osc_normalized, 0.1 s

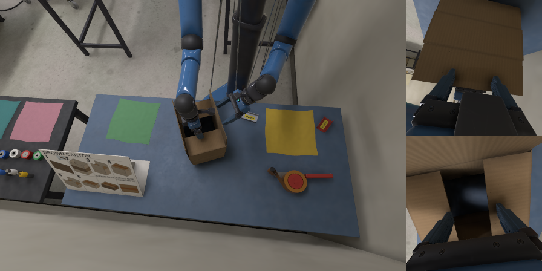R 538 -9 207, -5 12 -99, 77 64 4, 93. L 458 80 267, 50 -58 -64, 76 65 0, 81. Base. Camera 833 208 1067, -29 -19 -94, -41 91 -6

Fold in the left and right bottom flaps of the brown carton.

[0.000, -0.001, -0.006, 0.000, 0.011, 0.000, -0.99, 0.000, 0.000, 0.000, 0.000, 0.000, 0.000, -0.72, 0.000, 0.000, 0.000]
